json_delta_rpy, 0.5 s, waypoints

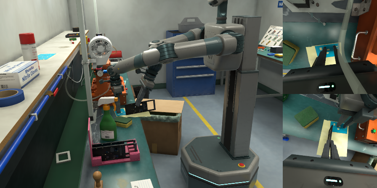R 648 228 68, 42 -5 -91, 10 -99 10, 5. L 768 178 13, -1 0 -100, 16 -99 0, 29. Base. Camera 780 1656 632, -10 -94 -33, -99 12 -3

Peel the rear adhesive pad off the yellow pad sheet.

{"right": {"position": {"x": -9.3, "y": 3.4, "z": 4.4}, "rotation": {"roll": -0.2, "pitch": 0.1, "yaw": -0.1}, "grip": 0.00}, "left": {"position": {"x": 1.0, "y": -0.7, "z": 8.3}, "rotation": {"roll": 0.3, "pitch": 1.7, "yaw": 0.5}, "grip": 0.24}}
